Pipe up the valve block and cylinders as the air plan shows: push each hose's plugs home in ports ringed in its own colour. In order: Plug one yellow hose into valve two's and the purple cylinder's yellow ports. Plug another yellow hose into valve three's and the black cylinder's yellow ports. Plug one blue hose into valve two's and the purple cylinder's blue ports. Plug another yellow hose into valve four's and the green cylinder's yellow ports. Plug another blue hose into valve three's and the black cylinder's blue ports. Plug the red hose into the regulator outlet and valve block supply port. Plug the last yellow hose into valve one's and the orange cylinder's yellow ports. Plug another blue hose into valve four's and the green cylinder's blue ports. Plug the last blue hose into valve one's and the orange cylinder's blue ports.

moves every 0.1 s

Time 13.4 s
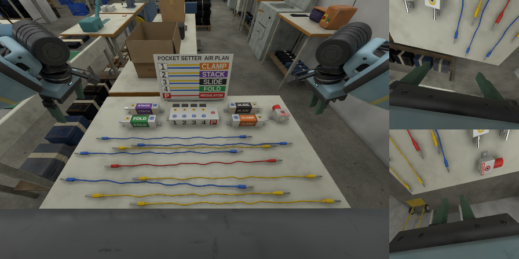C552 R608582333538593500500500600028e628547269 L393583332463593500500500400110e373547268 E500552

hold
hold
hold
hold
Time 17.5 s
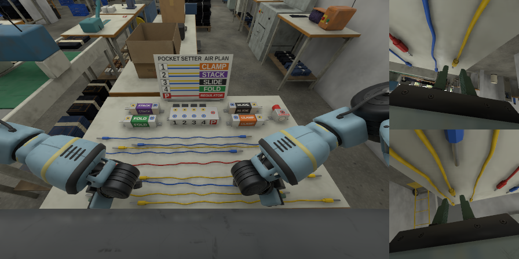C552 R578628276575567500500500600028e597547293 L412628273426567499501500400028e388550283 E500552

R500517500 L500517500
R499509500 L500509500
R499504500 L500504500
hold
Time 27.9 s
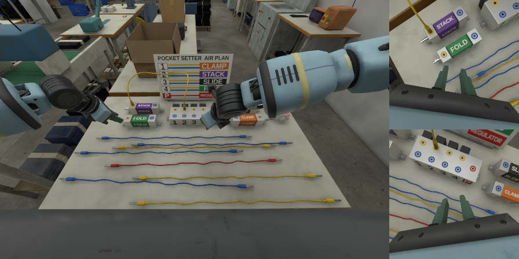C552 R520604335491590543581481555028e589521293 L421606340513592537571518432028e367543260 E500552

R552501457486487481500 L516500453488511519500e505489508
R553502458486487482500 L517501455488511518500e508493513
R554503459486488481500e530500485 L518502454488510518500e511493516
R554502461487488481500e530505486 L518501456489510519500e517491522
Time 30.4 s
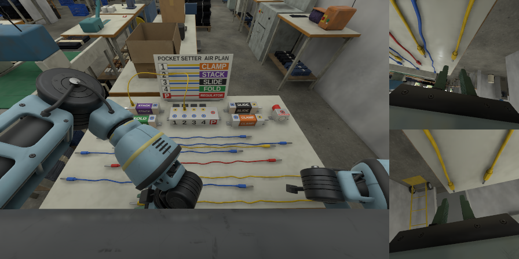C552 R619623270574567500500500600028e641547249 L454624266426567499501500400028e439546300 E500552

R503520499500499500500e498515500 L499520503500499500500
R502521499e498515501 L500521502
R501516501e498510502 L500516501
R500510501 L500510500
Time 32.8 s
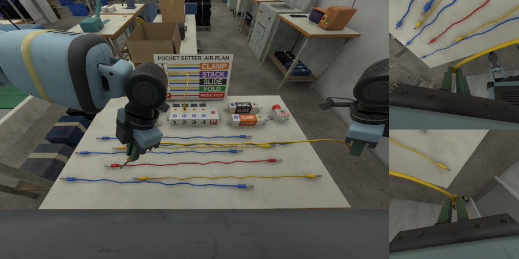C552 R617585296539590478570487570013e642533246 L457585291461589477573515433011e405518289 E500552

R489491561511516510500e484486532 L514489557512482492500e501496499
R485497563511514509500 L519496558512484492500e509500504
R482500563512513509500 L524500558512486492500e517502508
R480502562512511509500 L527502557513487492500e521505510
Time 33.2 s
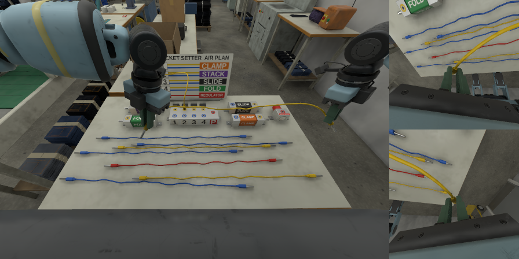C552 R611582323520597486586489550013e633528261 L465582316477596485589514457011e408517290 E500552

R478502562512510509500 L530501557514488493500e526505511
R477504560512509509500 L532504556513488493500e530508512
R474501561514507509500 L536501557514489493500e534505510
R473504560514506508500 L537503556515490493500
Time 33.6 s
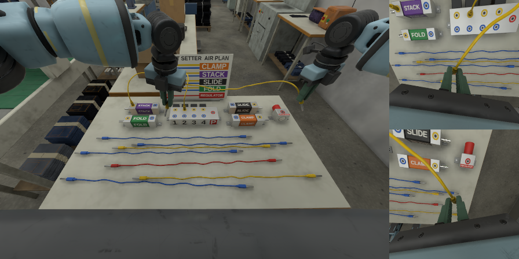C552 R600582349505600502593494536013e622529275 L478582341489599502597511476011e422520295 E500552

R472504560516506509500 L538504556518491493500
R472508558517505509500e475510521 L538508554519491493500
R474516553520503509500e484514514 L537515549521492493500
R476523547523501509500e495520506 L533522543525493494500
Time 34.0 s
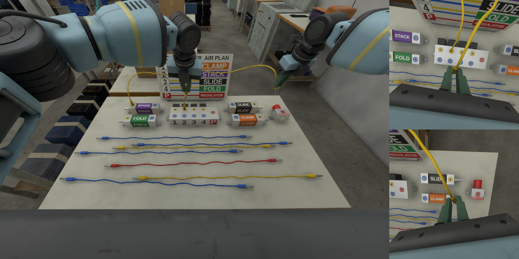C552 R589583372494597523596499528013e611533285 L492584362497597524599506491011e437525298 E500552

R484532532525498509500e513526493 L523531530527494496500
R490536518526496508500 L515536517527496496500
R495537506522495506500 L508537507522499497500
R497532501516495504500 L504533502516500499500e501511501
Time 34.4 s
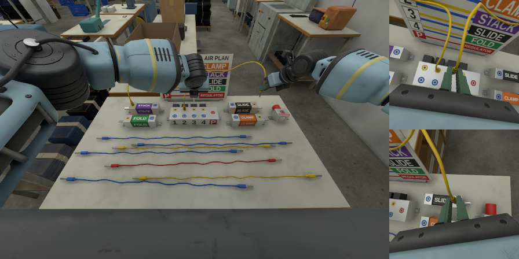C552 R583598385480580557595501531013e617545281 L500599374499579561600500501011e440531299 E500552

R498527500509497502500 L501528500509500500500e504510501
R499521500 L501520499
R500512499 L501511499500501500500
hold
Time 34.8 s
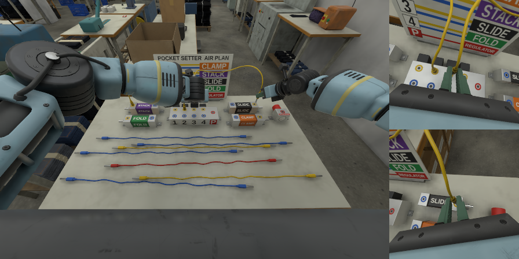C552 R583607385477574563594500534013e619550279 L500607374500574567600500500011e441535299 E500552

hold
hold
hold
hold
R499503500501500501500 L498505500501500500500
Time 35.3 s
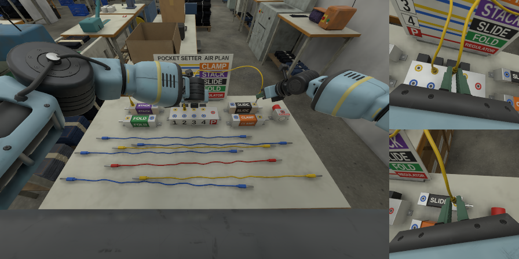C552 R583607385477574563594500534013e619550279 L500608374500574567600500500011e441535299 E500552

R499506500502500502500 L496510501502500500500
R499509500 L497512501
R500508501 L499509501
R500507501 L500507500
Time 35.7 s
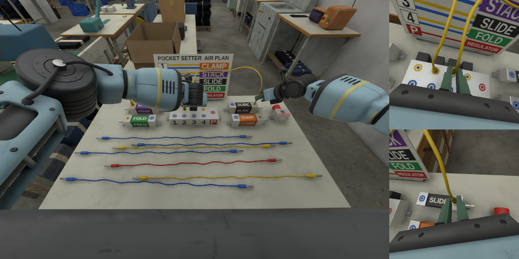C552 R583610385476573564594501534013e619552279 L499612374500573568600500500011e441538299 E500552

R500506500 L500506500
R500504499 L500504500
hold
hold
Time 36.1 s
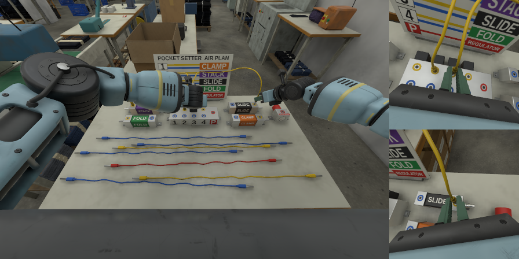C552 R583612385476573564594501534013e619553279 L499614374500573568600500500011e441539299 E500552

R500506499499500500500 L500505500
R500512499498500500500 L500511500
R500516499 L500515500499500500500
R501522499497499500500 L500519500497500500500e506509500
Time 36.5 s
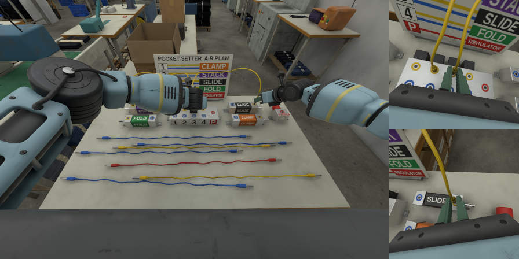C552 R583614386476573565594501534013e618554280 L499616375500573569600500500011e442541300 E500552

R501524499495499499500 L500520500
R501528499 L499524500496500500500
R501532499494500498500 L499528500
R501533498e492508506 L499526501495499501500
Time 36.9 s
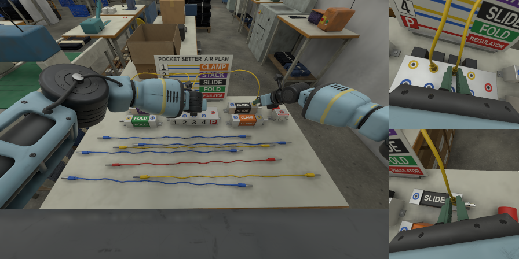C552 R583618387476573564594501534013e616557282 L500620376501573569600500500012e443544301 E500552

R501526498494500499500 L499522500495499501500
hold
hold
R501527498
R501526497
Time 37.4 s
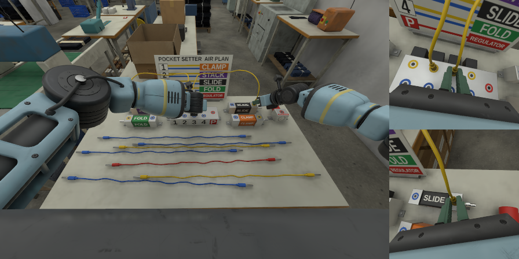C552 R583619387475573564594502534013e616557282 L500620376500573569600500500011e444544302 E500552

R501520498495500498500 L499517500495500500500
R500513498496500499500 L499511500497500500500
R500506498498500500500 L499504500498500500500
R499499499499500500500 L500499500499500500500
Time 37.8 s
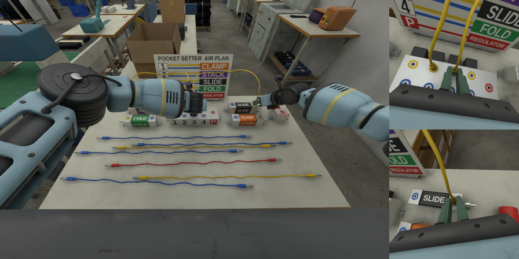C552 R583618385476572564594501534013e617556280 L500619375500573569600500500011e442543300 E500552

R499498499 L500498500
hold
hold
R500499499500500500500
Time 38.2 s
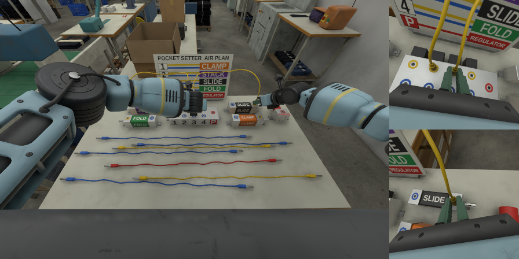C552 R583618385476573564594501534013e617555279 L499619374500574568600500500011e442543299 E500552

hold
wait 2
R500499499500500500516 L500498499501500500517
hold
hold
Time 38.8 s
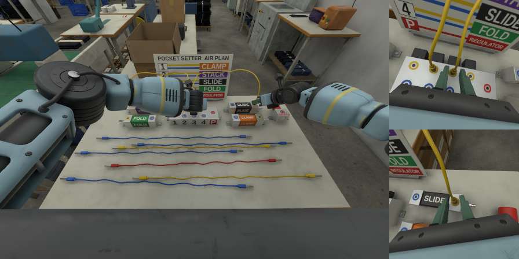C552 R583617385476573564594501534029e617555280 L500618375500573568600500500028e442542300 E500552

L499504499
R501499496 L499500496
R503490487 L499490487
R505480474499499499500 L496481474
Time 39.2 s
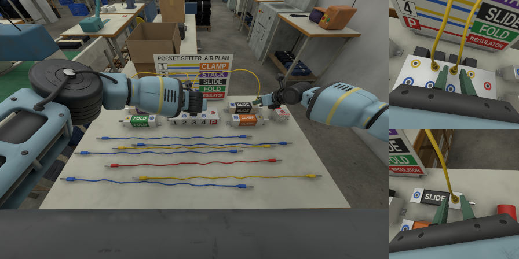C552 R583616383476573564594501534029e620554277 L499617372500573568600500500028e440540299 E500552

R503477460497497497500 L488477461e473472498
R499480452494494493500 L479479454498503502500e467468495
R494486449490491487500 L470485454492509509500e466468492
R490490451487488482500 L464490457486513515500e467468489
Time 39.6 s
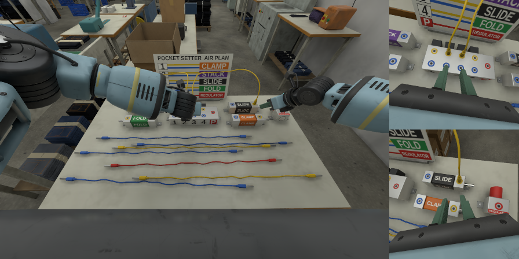C552 R583606364480580556591494541029e630546267 L491607354500576565600506494028e427527298 E500552

R487497453486487481500 L459497458484515517500e470472488
R487498455486487482500e499493501 L457498460484516517500e470475486
R486498456486488482500e494487507 L454499462483516517500e466482484
R484501458486488482500e491484512 L452501464483516517500e464495487
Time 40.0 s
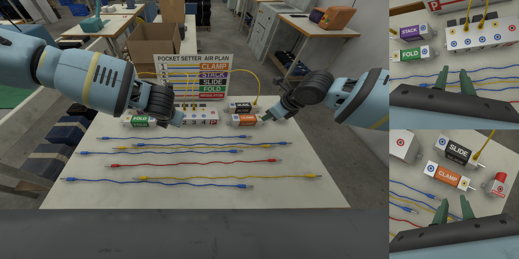C552 R577605344495593536578481560029e630540267 L472605336492588547591525468028e413517292 E500552

R483501460487488483500e488487514 L450502465484516517500e465501486
R483501460487488483500 L450501467484516517500e466501485
R483502461487489483500 L450503467484516517500e467506485
R483503462487489483500 L448504468484516517500e467509484
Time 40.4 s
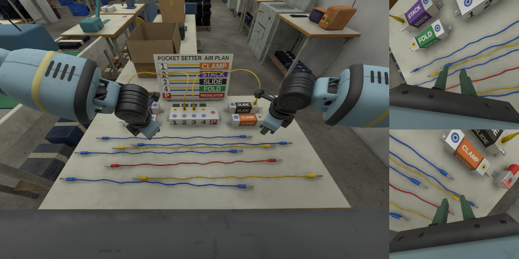C552 R570605326515597520560475576029e624535274 L451605321479593529572535441028e398517285 E500552

R483503463487489484500 L448504469483516517500e468514484
R483503463488489484500 L447504470483516517500e469517483
R483504464488489484500 L446505471484516517500e471518482
R482504466488489484500 L446505472485516517500e472518481
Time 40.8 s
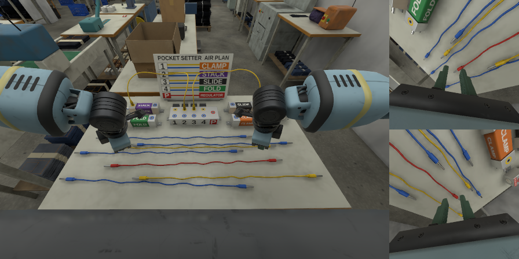C552 R563606310536593507541477589029e613533283 L428607308461591514547532418028e384524277 E500552

R482506466488490484500 L446507472484516518500e475515481
R482506467488490484500 L447507473484516518500
R482507468488489485500e451501522 L448507475484516517500
R482510468488489485500e446498520 L447510476485516517500e481514478
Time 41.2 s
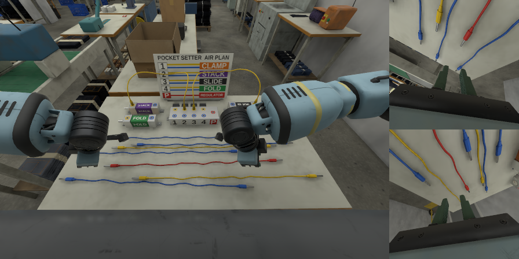C552 R555609295557582499521487597029e594533294 L405609296441581505517519403028e374528268 E500552

R482511470489490484500e441500517 L448512477485515517500e479521477
R482515472490491485500e441506513 L451516478486513515500e478527473
R485520477492494490500e455515508 L459520482491509509500e479529468
R488522482495496495500 L469521486496504505500e482527470
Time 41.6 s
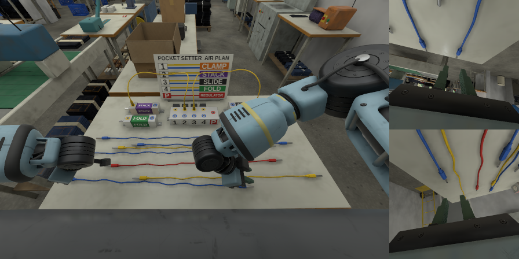C552 R548616284573568497506498600029e571537300 L385617287427569503496501400028e365540256 E500552

R493520489 L482519491e490521481
R497514496 L493513497e497512493
R499508499 L498507500e499507497
Le500501500
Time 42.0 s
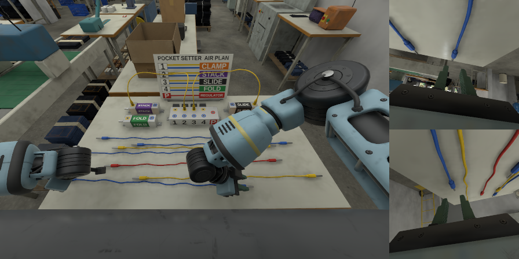C552 R545622281574567497505500600029e566542300 L379623285426567503495500400028e362546251 E500552

hold
hold
R500509501 L502509502
R500518502 L503518504500499500500
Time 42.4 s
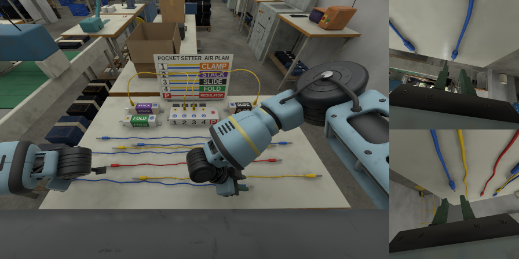C552 R545624281574567497505500600029e566543300 L380624285426567503495500400028e363546252 E500552

R500521503 L502521504
R500520502 L501519503
R500514500 L501514501
R500508500 L501508500
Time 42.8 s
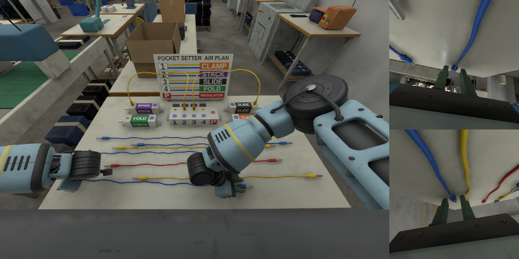C552 R545632282574567496505500600029e564549300 L380632287426567503496500400028e365550257 E500552

hold
R500501500 L500501500
hold
hold
R500501500500500500472 L500500500500500500472
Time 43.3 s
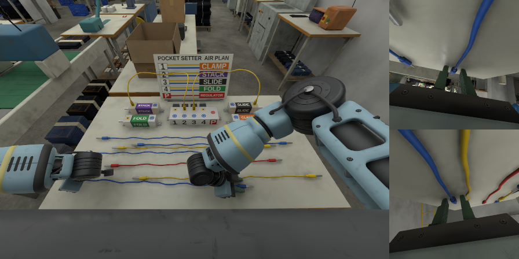C552 R545632282574567497505500600029e564550300 L380633287426567503496500400025e365550257 E500552

hold
hold
hold
R500499500 L500498500
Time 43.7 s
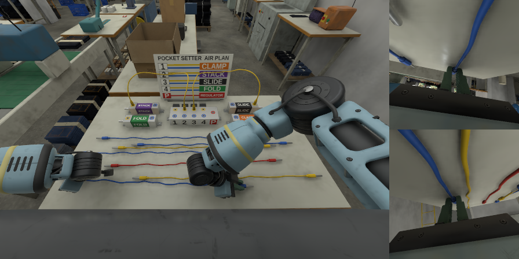C552 R545632282574567497505500600012e564550300 L380633286426567503496500400011e366550257 E500552

R500488500 L500487500500499500500
R500474500501502501500 L500473500501497499500
R500460500503511504500 L500460500503489496500
R499452500506520506500e528463498 L501452500506480494500
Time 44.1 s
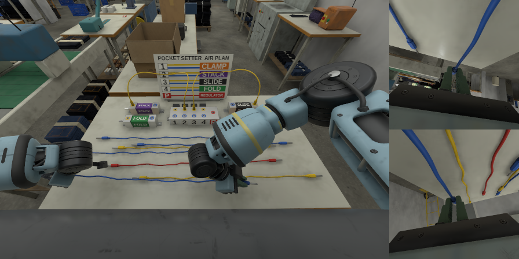C552 R545619282571570491516497599011e569542300 L381619287429570497508503400011e363546252 E500552

R499449505508523507500e532460494 L502449505507476492500e493483485
R498451509508523508500e533463490 L502451512507476491500e496483491
R497452516508523509500 L502452520508476491500e499482497
R497456523509523509500 L503455527508476490500e502484504
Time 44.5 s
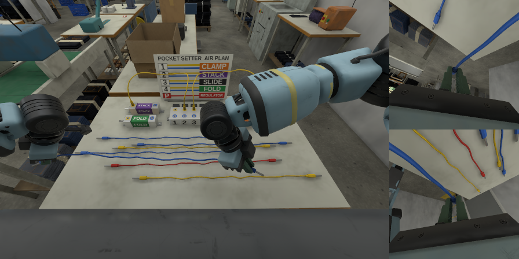C552 R544598287555581479550489586011e583526296 L382598293443580482544511411011e361539248 E500552

R497460530510522509500 L503460535509477489500e505485510
R496465536511521510500 L504464543510478488500e509486517
R491473543512520511500 L510472551511480488500e514487525
R486482547512519512500 L517482555511482488500e518489530
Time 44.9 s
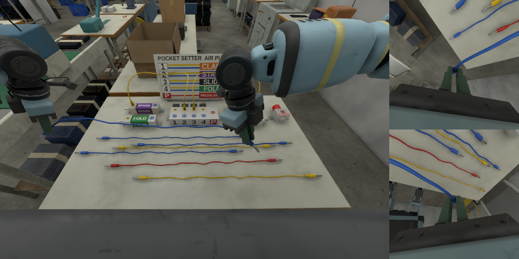C552 R541585301537590478573487567012e593517291 L384585310463591479570512430011e365533255 E500552

R479491548512517511500 L524491556511484489500e522493533
R472498547512514510500 L531498556511486489500e524496534
R467502545512511509500 L537502554511489489500e525500532
R464503544512510509500 L541503552511490490500e527500531
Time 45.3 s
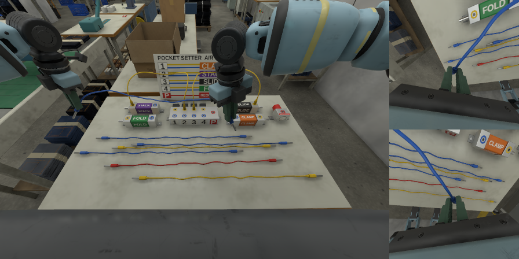C552 R528582324516598490589490544011e588518292 L399582337485598490586508450011e375530269 E500552

R462501543512509509500 L544501550512492490500
R461502541512507509500 L546502548512494490500
R459502540513506509500 L546502547512495491500
R457502539514505508500e469504506 L548502547512496491500
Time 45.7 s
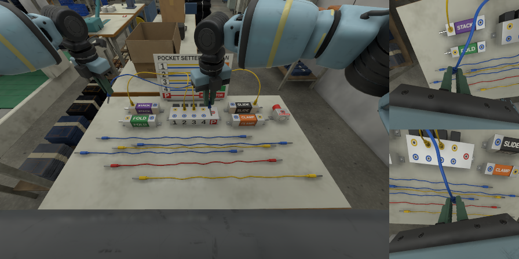C552 R512582342502600506595496532011e576521296 L419582358500600506592503460011e388531282 E500552

R457505538516504508500e468504504 L550505545514497490500e528506521
R457508537517503509500e471508504 L550509543516498490500e524509516
R457514535520502510500 L548514541519500489500e516513510
R461524531523500510500 L543526536521502489500
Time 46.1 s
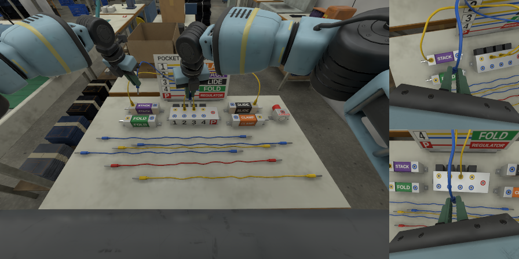C552 R494586358490594532596501527011e563524298 L440587376515594530592497462011e398535289 E500552

R473530522525498509500 L529531526523505489500
R485534512524496508500 L517535514524508490500
R492533504520495506500 L507534505521508493500
R496531500515495504500 L503532501516507495500
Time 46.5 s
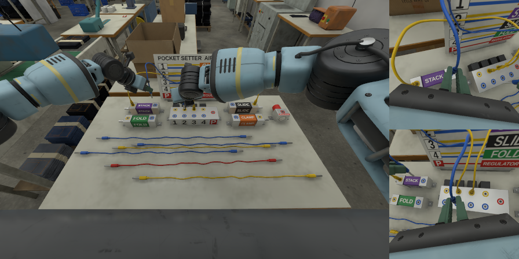C552 R488600363479577560595501532011e565530299 L447601382531578555588499452011e393548286 E500552

R498526499509496502500e501513502 L501527500509504497500
R499519499 L500520499
R499510499 L501511499
R500504500 L500504499500501501500
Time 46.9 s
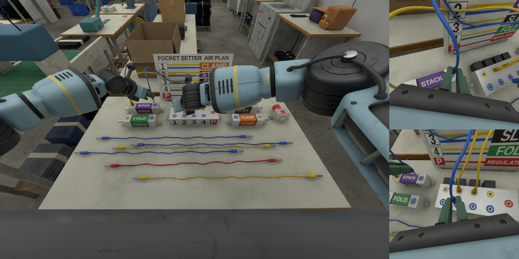C552 R488606363477574563594500534011e565535300 L447607382534574558587500450011e391553284 E500552

hold
hold
hold
hold
R500505499 L500506501501500500500
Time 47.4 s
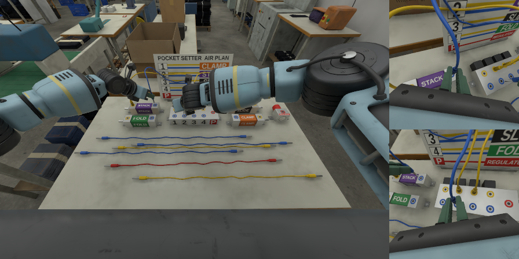C552 R488606363477574563594500534011e565535300 L447608382534574558586500450011e391554284 E500552

R500509499 L500511501e502503501
R500510500 L501512501e502503501
R500508500 L501508501e502503501
R500508500 L500508500e501503500
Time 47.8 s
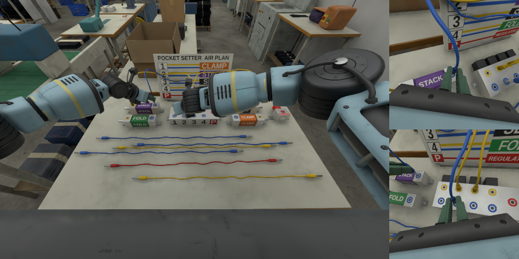C552 R488610363477574563594500534011e564537300 L448612382534574558586500450011e391555284 E500552

R500506500 L499506500
R500505499 L500505500
hold
R500500500
hold
R500501500 L500500500
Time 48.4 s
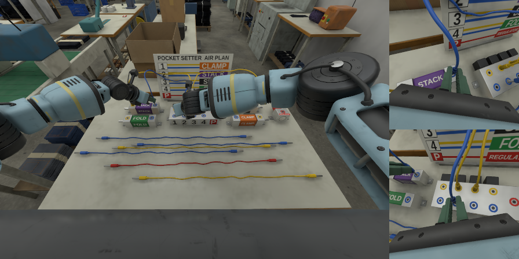C552 R488612363477574563594500534011e564538300 L447614382534574558586501450011e392556284 E500552

R500505500499500500500 L500505500
R500510500 L499511500499500500500
R500514500498500499500 L499517500
R501518500 L498521500497500501500
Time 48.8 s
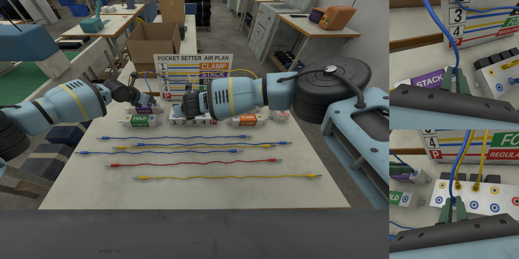C552 R488615364477574563594500534011e563541301 L447617383534573559586500450011e392558285 E500552

R501519500497501499500 L498522499
R501523500e494510500 L497528499495499502500
R502526500495500499500e494510500 L498530500
R502525501 L497526499495500502500
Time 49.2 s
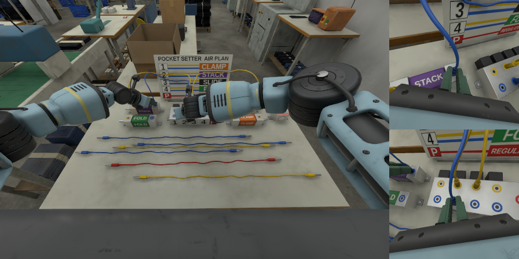C552 R488618365477574563594501534011e562543302 L447620384534574559587500450011e394560287 E500552

R501521501 L497527499
hold
hold
R502521501 L497528499
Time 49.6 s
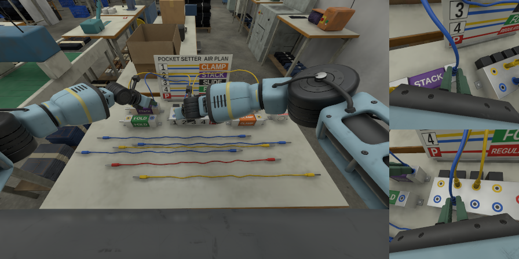C552 R487618365477574563594501534011e562544302 L447620384534573559587500450012e394560287 E500552

L497527499
R501516500496500498500 L498520499495500502500
R501510500497500498500 L499513499497500502500
R500504500499500499500 L499505500498500501500
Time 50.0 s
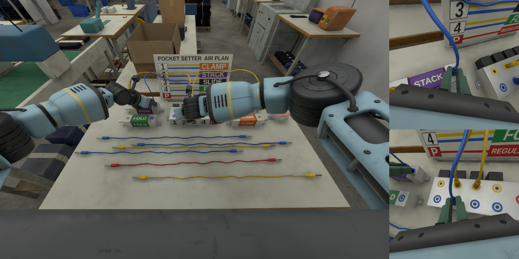C552 R488618364477574563594500534011e563543301 L447620383534573559587500450012e393560285 E500552

R500499500 L500499500499500501500
R500498500 L500497500
R500497500500500500500
R500497500501500500500
